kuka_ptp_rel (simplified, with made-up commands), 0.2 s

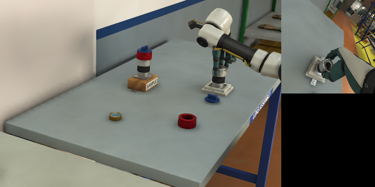R joints 39 10 67 -29 -101 79, 539 -420 82, 0 0 -100, -3 -100 0, 43, tips 16 18 124, 24 75 125, 6 76 126, -11 43 56, -22 41 51. Torso joints 386. Base. Camera 53 1069 575, 44 -82 -36, -87 -49 4

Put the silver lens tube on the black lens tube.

PTP_REL {A1 6.32, A2 -0.61, A3 -11.33, A4 -0.29, A5 -5.03, A6 15.40}
GRIP(28.2)
SET_thumb({thumb_x -1.0, thumb_y -4.1, thumb_z 2.0})
SET_index({index_x 0.1, index_y 1.8, index_z 0.9})
SET_middle({middle_x 0.4, middle_y 1.0, middle_z -0.1})
